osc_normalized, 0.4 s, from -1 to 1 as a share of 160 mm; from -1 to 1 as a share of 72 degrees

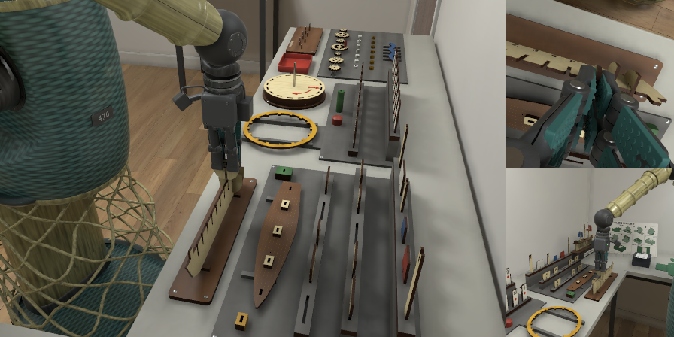R 535 -15 114, -1 0 -100, -30 95 0, 4. Base. Camera 960 -615 591, -43 71 -56, 86 52 -1

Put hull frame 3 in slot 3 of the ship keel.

[-0.002, 0.001, -0.138, 0.000, 0.000, 0.000, 1.00, 0.000, 0.000, 0.000]
